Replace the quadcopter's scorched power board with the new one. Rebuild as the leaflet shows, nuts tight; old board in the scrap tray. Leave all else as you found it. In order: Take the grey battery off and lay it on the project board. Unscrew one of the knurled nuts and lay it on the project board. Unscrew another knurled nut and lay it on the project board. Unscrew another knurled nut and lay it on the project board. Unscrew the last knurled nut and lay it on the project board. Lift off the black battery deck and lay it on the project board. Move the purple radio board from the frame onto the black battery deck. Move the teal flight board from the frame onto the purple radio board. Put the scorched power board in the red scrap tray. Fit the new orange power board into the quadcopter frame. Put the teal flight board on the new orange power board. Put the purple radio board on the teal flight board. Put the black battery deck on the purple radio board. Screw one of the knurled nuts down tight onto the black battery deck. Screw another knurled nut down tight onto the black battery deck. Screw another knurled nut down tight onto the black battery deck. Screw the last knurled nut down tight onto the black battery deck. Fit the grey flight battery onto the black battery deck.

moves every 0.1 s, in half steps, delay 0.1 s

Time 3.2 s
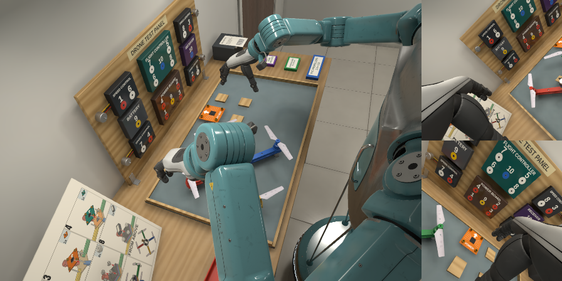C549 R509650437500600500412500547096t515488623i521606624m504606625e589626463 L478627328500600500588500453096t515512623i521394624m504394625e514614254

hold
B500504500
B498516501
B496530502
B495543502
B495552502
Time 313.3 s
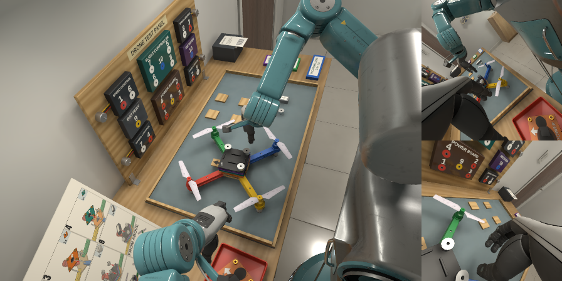C549 R516664400500600499476501597033t515523625i524570625m506571626e570589431 L490649306500600500461500408096t515512623i521396625m504394625e490609216

R545500587502406501500
R544498578502416501500
R543500573501422498500
R544502566501426498500
R544500560500430500500
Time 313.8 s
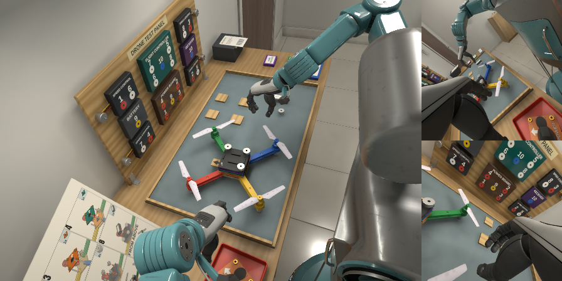C549 R527664420500600500416500555033t515523625i524570625m506571626e610604444 L490649306500600500461500408096t515512623i521396625m504394625e490609216

R545500558500432500500
R549504557501432498500
R552504556501430498500
R550514555502432501500
R544548544502442501500
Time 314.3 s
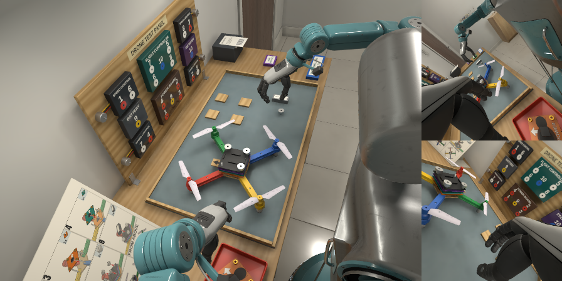C549 R541664437500600499401500488033t515523625i524570625m506571626e636625438 L490649306500600500461500408096t515512623i521396625m504394625e490609216

R534580531501456498500
R517578517501474498500e500494503
R505556507e496490505
R500528500
hold
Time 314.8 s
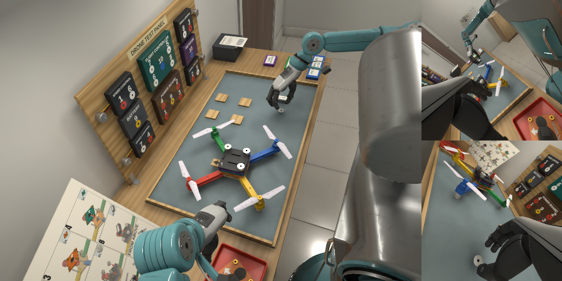C549 R547681443500600500408500462033t515523625i524570625m506571626e636625438 L490649306500600500461500408096t515512623i521396625m504394625e490609216

hold
R500502500t500502500m500499500
R503516500t500504499i500499500m500498499
R503528500t501508499i499497500m500496499
R503530500502502501500t500503500i500499500m500499500
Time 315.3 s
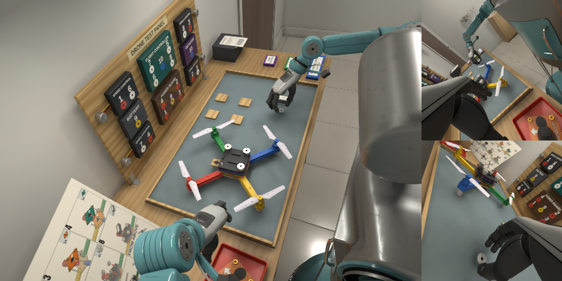C549 R547683443500600500408500462030t515525624i524570625m506570625e636625438 L490649306500600500461500408096t515512623i521396625m504394625e490608216

R500526500t500506499i499498500m500498500
R500516500500500500500t500497500i500499500m500500501
Ri500499500
hold
Rt500501500i500498500m500497499
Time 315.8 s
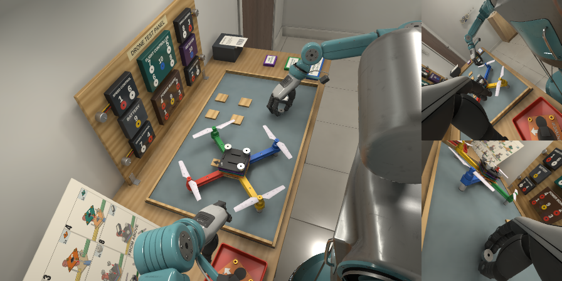C549 R547688443500600500407500462026t515527624i524568625m506568626e636625438 L490649306500600500461500408096t515512623i521396625m504394625e490608216

Rt500504500i500495500m500494499
hold
Rt500503500i500495500m500495500
Rt500503500i500496500
hold
Ri500499499
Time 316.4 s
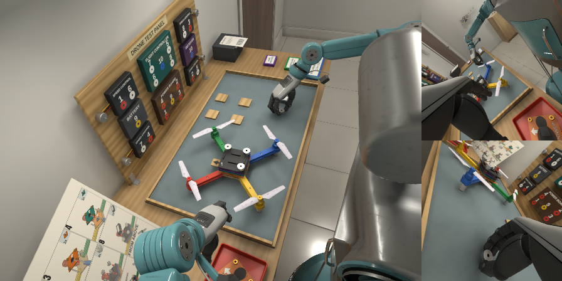C549 R547688443500600500407500462017t515530624i524562625m506562625e636625438 L490649306500600500461500408096t515512623i521396625m504394625e490608216

Rt500507498i499498499m500497499
Rt501511496i499496498m500495497
Rt501511497
Rt501510497i499494498m500494497
hold
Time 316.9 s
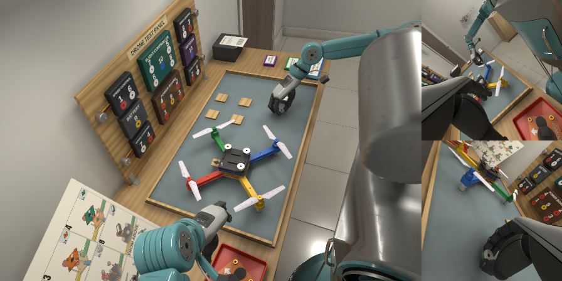C549 R547688443500600500407500462014t516532624i523561625m506562624e636625438 L490649306500600500461500408096t515512623i521396625m504394625e490609216

hold
R500472500m499494498
R500442500
R501422498
R497414497500498500500
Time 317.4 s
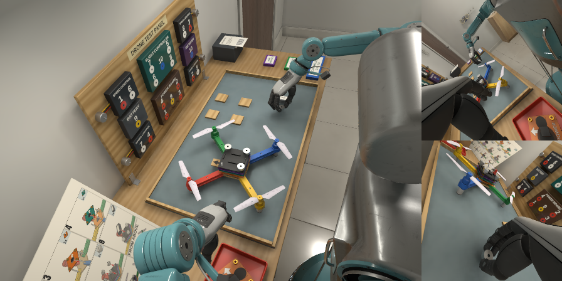C549 R547680443500600500407500462014t516532624i523560625m506561625e637625438 L490649306500600500461500408096t515512623i521396625m504394625e490608216

R486416483500482500500
R470426464500460500500
R448454438498430499500
R432482417498408499500
R422498406500396500500
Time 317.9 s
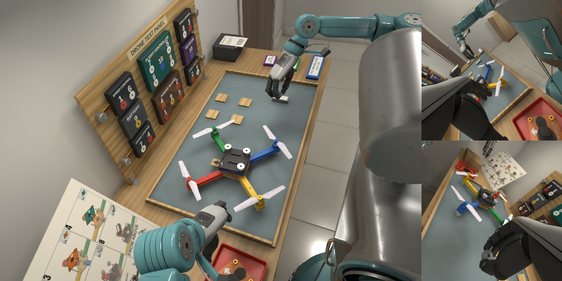C549 R541662435500600500423500437014t516532624i523560625m506561625e627618442 L490649306500600500461500408096t515512623i521396625m504394625e490608216

R421500405500394500500
R421500405500394500500e324462489
R422502403500394500500e320476466
R422502403500394500500e323488443
R422500403500394500500e328496419
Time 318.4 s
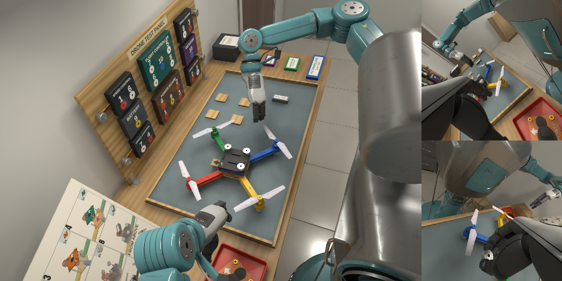C549 R518662407500600500520500402014t516532624i523560625m506561625e573607439 L490649306500600500461500408096t515512623i521396625m504394625e490609216

R422500403502394501500e337502395
R422500403500396503500e354506375
R425504409500398500500e374512358
R433506415500406500500e399512353
R450514435502430501500t500510497i500495499e434514382
